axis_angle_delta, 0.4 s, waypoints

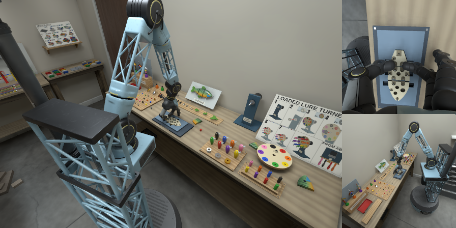R 538 -13 37, 2 22 -98, 93 -37 -6, 16, tips 0 -21 159, 30 95 176, 0 18 160, -30 95 176. Base. Camera -332 -458 773, 73 35 -59, 40 -92 -4

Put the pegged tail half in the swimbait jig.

position: -0.1 -0.1 -0.1; rotation: -0.89 0.36 -0.29 1.6; gripper: 0.1; thumb: 0.0 0.9 -0.5; index: 0.0 0.0 0.0; middle: 0.0 -1.5 -0.8; ring: 0.0 0.0 0.0
base: 0.0 0.0 0.0
